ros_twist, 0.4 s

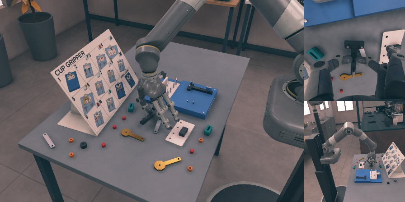R 570 68 41, -9 2 -100, -97 24 9, 8, tips 0 -18 158, 30 99 175, 0 14 160, -30 103 173. Base. Camera 228 822 750, 33 -72 -61, -91 -42 0

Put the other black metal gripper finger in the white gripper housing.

twist: {linear: {x: -0.023, y: 0.144, z: 0.008}, angular: {x: 0.00, y: -0.01, z: -1.11}}
gripper: {position: 0.000}
thumb: {thumb_x: 0.000, thumb_y: 0.000, thumb_z: 0.000}
index: {index_x: 0.000, index_y: 0.000, index_z: 0.000}
middle: {middle_x: 0.000, middle_y: 0.000, middle_z: 0.000}
ring: {ring_x: 0.000, ring_y: 0.000, ring_z: 0.000}
cmd_vel: {linear: {x: 0.000, y: 0.000}, angular: {z: 0.000}}
